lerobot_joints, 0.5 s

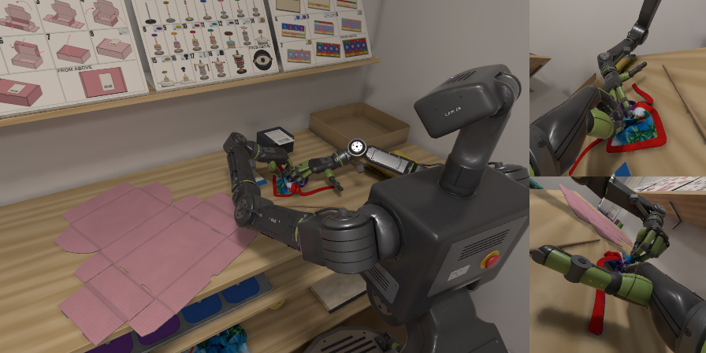R joints 51 27 -51 78 96 -55 -53, 544 -21 736, 9 38 -92, 20 90 39, 96, tips 122 4 33, 22 115 120, 4 125 121, -13 114 119, -33 115 94. L joints 61 14 -31 49 94 -93 -78, 568 70 797, -5 -39 -92, 14 91 -39, 0, tips 15 -38 124, 21 -47 114, 4 -44 115, -10 -38 58, -21 -38 55. Torso joints 264. Base. Camera -291 546 1466, 75 -34 -57, -40 -91 2
{"right_j1.pos": 51.0, "right_j2.pos": 27.1, "right_j3.pos": -51.4, "right_j4.pos": 77.6, "right_j5.pos": 96.5, "right_j6.pos": -54.6, "right_j7.pos": -53.3, "right_grip.pos": 100, "right_thumb_x.pos": 122.4, "right_thumb_y.pos": 3.8, "right_thumb_z.pos": 33.1, "right_index_x.pos": 21.6, "right_index_y.pos": 114.5, "right_index_z.pos": 120.5, "right_middle_x.pos": 4.3, "right_middle_y.pos": 124.9, "right_middle_z.pos": 120.8, "right_ring_x.pos": -13.2, "right_ring_y.pos": 114.4, "right_ring_z.pos": 118.9, "right_little_x.pos": -33.4, "right_little_y.pos": 115.2, "right_little_z.pos": 94.0, "left_j1.pos": 61.5, "left_j2.pos": 14.5, "left_j3.pos": -30.6, "left_j4.pos": 48.6, "left_j5.pos": 94.3, "left_j6.pos": -92.9, "left_j7.pos": -77.6, "left_grip.pos": 0, "left_thumb_x.pos": 15.0, "left_thumb_y.pos": -38.3, "left_thumb_z.pos": 123.9, "left_index_x.pos": 20.8, "left_index_y.pos": -47.4, "left_index_z.pos": 113.7, "left_middle_x.pos": 4.4, "left_middle_y.pos": -43.9, "left_middle_z.pos": 114.9, "left_ring_x.pos": -10.1, "left_ring_y.pos": -37.6, "left_ring_z.pos": 58.4, "left_little_x.pos": -21.2, "left_little_y.pos": -37.5, "left_little_z.pos": 54.8, "t1.pos": 264.1, "forward.pos": 0.0, "left.pos": 0.0, "turn_left.pos": 0.0}

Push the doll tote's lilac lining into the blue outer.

{"right_j1.pos": 51.1, "right_j2.pos": 27.0, "right_j3.pos": -51.7, "right_j4.pos": 77.5, "right_j5.pos": 96.1, "right_j6.pos": -54.8, "right_j7.pos": -53.1, "right_grip.pos": 100, "right_thumb_x.pos": 122.4, "right_thumb_y.pos": 3.9, "right_thumb_z.pos": 33.1, "right_index_x.pos": 21.4, "right_index_y.pos": 113.0, "right_index_z.pos": 121.2, "right_middle_x.pos": 4.3, "right_middle_y.pos": 124.8, "right_middle_z.pos": 120.9, "right_ring_x.pos": -13.5, "right_ring_y.pos": 113.6, "right_ring_z.pos": 118.8, "right_little_x.pos": -33.4, "right_little_y.pos": 115.4, "right_little_z.pos": 94.3, "left_j1.pos": 61.2, "left_j2.pos": 13.7, "left_j3.pos": -28.8, "left_j4.pos": 47.7, "left_j5.pos": 96.4, "left_j6.pos": -93.0, "left_j7.pos": -78.0, "left_grip.pos": 0, "left_thumb_x.pos": 18.7, "left_thumb_y.pos": -58.2, "left_thumb_z.pos": 116.5, "left_index_x.pos": 19.7, "left_index_y.pos": -33.9, "left_index_z.pos": 104.6, "left_middle_x.pos": 5.4, "left_middle_y.pos": -42.8, "left_middle_z.pos": 114.3, "left_ring_x.pos": -10.3, "left_ring_y.pos": -37.5, "left_ring_z.pos": 58.5, "left_little_x.pos": -20.1, "left_little_y.pos": -36.8, "left_little_z.pos": 55.5, "t1.pos": 264.0, "forward.pos": -0.1, "left.pos": -0.1, "turn_left.pos": 0.0}
